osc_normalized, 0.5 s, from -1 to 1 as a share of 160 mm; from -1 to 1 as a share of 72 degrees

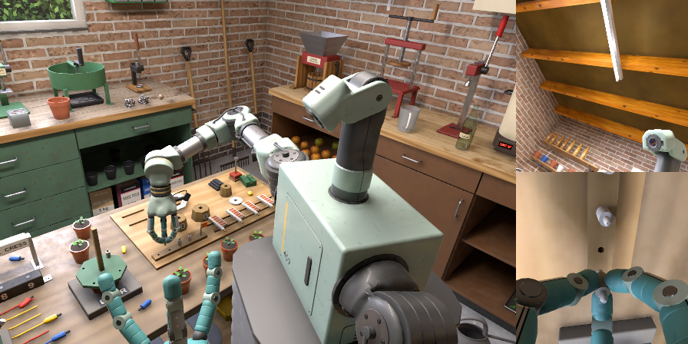R 329 -477 69, 1 17 -98, 4 98 17, 6, tips 0 -11 146, 10 6 146, -10 6 146. L 339 115 475, 5 -56 82, -6 82 57, 142, tips 0 82 147, 71 -41 147, -71 -41 147. Base. Camera 340 469 813, -27 -84 -48, -96 28 5

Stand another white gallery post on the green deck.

[0.728, 0.112, 0.364, -0.019, -0.001, 0.339, 1.00, 0.000, 0.000, 0.000, 0.000, 0.000, 0.000, 0.000, 0.000, 0.000, 0.005, -0.001, -0.001, 0.000, 0.000, 0.000, -1.00, 0.000, 0.000, 0.000, 0.000, 0.000, 0.000, 0.000, 0.000, 0.000, 0.000, 0.000, 0.000]
